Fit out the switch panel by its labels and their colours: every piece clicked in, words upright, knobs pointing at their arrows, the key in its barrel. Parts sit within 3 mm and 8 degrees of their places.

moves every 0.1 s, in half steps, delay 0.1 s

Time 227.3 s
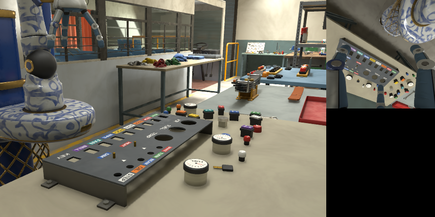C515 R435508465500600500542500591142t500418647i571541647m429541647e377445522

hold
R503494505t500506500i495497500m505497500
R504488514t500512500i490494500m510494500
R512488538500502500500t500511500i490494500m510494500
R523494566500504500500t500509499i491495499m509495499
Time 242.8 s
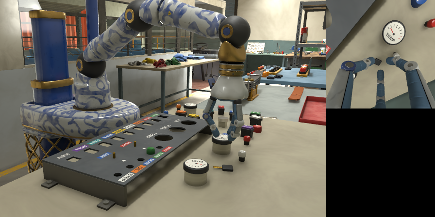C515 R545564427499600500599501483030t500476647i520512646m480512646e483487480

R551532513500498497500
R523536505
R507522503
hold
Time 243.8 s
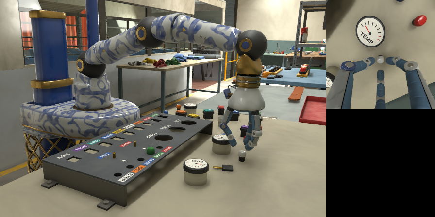C515 R555571430500600500599500484030t500476647i520512646m480512646e491499480

R499524498
R498526501t500503500i498499500m502499500
R498522501t500505500i496498500m504498500
R500514500t500505500i496498500m504498500
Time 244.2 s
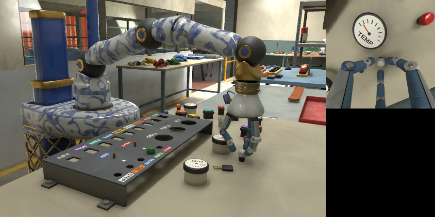C515 R554575429500600500599500484030t500477647i520512646m480512646e491500479

Rt500505500i496498500m504498500
R500502500t500505500i496498500m504498500
Rt500505500i496498500m504498500
Rt500501500i499500500m500499500
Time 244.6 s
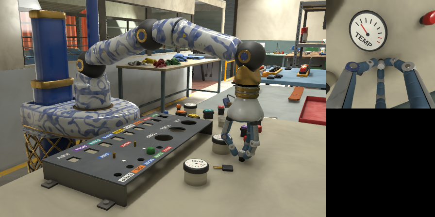C515 R554577430500600500599500484019t500484647i516509647m485509647e491501479

R500498500t500503498i495497497m504497497
R500484500t500507496i491494495m509494495
R496466498t500509495i489493494m511493494
R479448488500502500500
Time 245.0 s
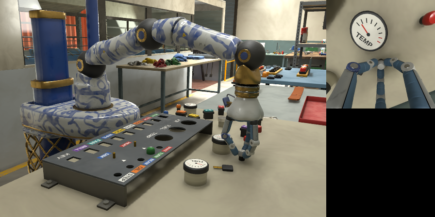C515 R554576429500600500599500484016t500485646i514508646m486508646e491500479

R457438474500506500500m510494495
R428444458501510502500
R406458444501514502500t500508497
R393476436500516500500
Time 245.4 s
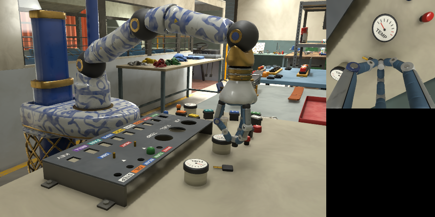C515 R545564424500600500598500480015t500485646i514508646m486508646e485492478

R389486434500518500500
R388494432501518502500
R391500433501518502500
R388500432498518501500
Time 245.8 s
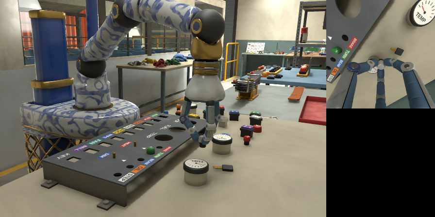C515 R522561410500600500595500468015t500485646i514508646m486508646e473484473

R389500434498518501500
R388500432500518500500
R392500435500518500500
R402502442500514503500
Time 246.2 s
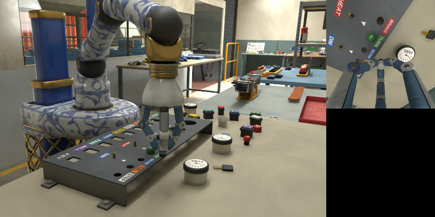C515 R502561397500600500590500456015t500485646i514508646m486508646e462484467

R418504450500510503500
R441512466500506500500
R466516480
R487512492
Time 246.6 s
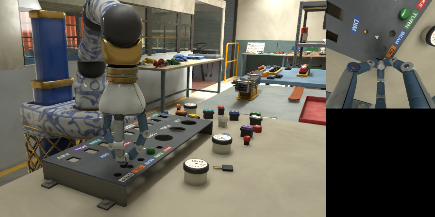C515 R481562385500600500585500448015t500485646i514508646m486508646e454488461

hold
hold
hold
hold
hold
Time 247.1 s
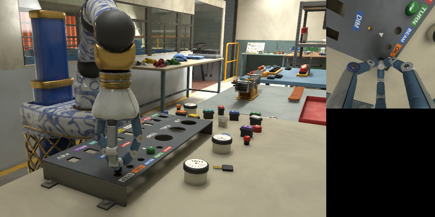C515 R479564383500600500585500448015t500485646i514508646m486508646e454489460

hold
R499504498
R499510498
R499512498
R500510500
R498510501t500508496i489495495
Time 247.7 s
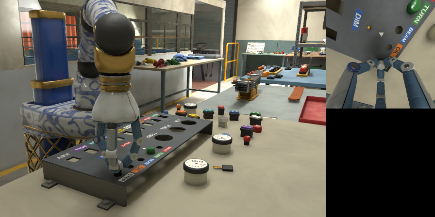C515 R479565383500600500585500448015t500485646i514508646m486508646e454490460

R500510503
R500506500
hold
hold
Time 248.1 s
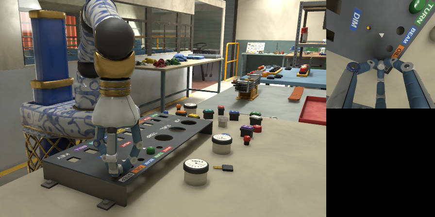C515 R479567383500600500585500448015t500485646i514508646m486508646e454490460

hold
R500504500
R500506500t500506497i492496496m507495496
R500506500t500502499i497499499m502498499
Rt500499500i501500500m499500500
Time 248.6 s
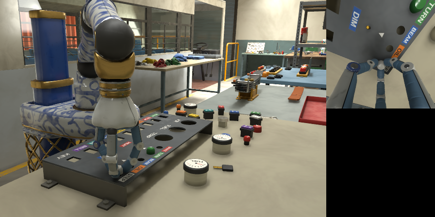C515 R479568383500600500585500448015t500485646i514508646m486508646e454491460

Rt500499500i501501500m499501500
Rt500498500i502501500m499501500
Rt500498500i502501500m498501500
Rt500498500i502502500m498501500
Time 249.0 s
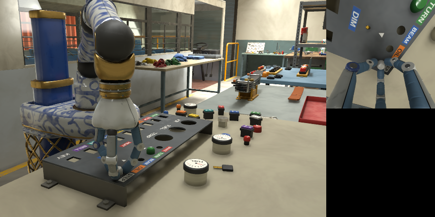C515 R479568383500600500585500448019t500483647i516509646m484509646e454491459

Ri502502500m499501500
R500498500i501501500
R500488500
R500476500t500503500i498498500m502499500
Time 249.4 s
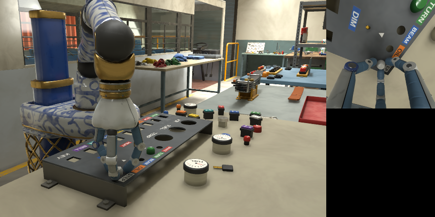C515 R479568383500600500585500448023t500481647i518511646m483510646e454491459

R501474502t500505500i497497500m504497500
R501480502t500505500i496498500
R503488500t500505500i496498500m504497500
Rt500504500i496498500m504498500
